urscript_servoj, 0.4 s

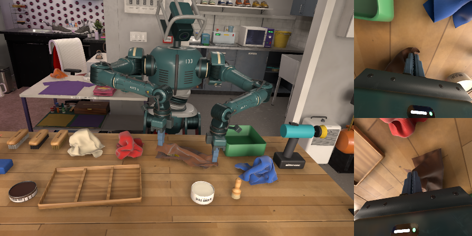R joints 95 21 -97 86 95 -85 -6, 492 -63 88, 0 0 -100, -94 34 0, 2. L joints 83 33 -90 85 85 -86 -38, 517 160 33, -1 0 -100, 100 0 -1, 3. Torso joints 401. Base. Camera 1350 -55 604, -90 5 -43, 3 100 6
servoj([1.6578, 0.3735, -1.6928, 1.5069, 1.6556, -1.4899, -0.1028]) # right
rq_move(251) # right
servoj([1.4523, 0.5818, -1.5700, 1.4825, 1.4841, -1.5037, -0.6681]) # left
rq_move(248) # left
set_torso([0.401])
set_base([0.000, 0.000, 0.0000])

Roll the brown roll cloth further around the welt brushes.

servoj([1.6433, 0.3430, -1.7285, 1.4348, 1.6552, -1.4517, -0.2091]) # right
rq_move(255) # right
servoj([1.4616, 0.5834, -1.5656, 1.4861, 1.4912, -1.5141, -0.6673]) # left
rq_move(255) # left
set_torso([0.396])
set_base([0.000, 0.000, -0.0001])
